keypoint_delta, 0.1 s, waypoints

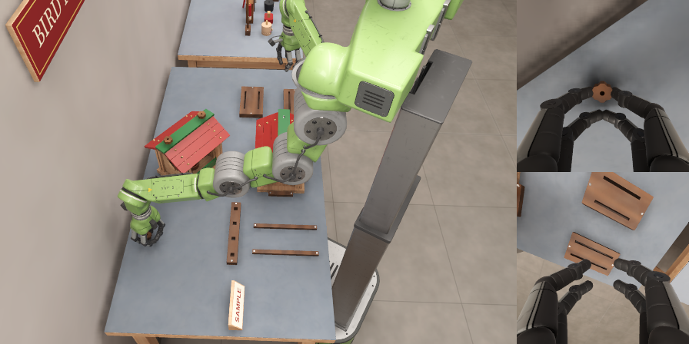R 134 1054 1408, 0 100 0, -42 0 91, 32, tips 18 -24 146, 18 24 146, -18 24 147, -18 -24 146. L -342 1230 700, 0 100 0, 56 0 83, 20, tips 18 17 146, 18 -19 146, -18 -6 142, -18 6 142. Base. Camera 1254, 1 78 62, 100 -1 0

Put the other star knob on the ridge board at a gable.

R501500500501500496497500504t500500500i500500500m500500500r500500500 L501470501490501486507500511t500484494i500523491m500508497r500492497 B500500500
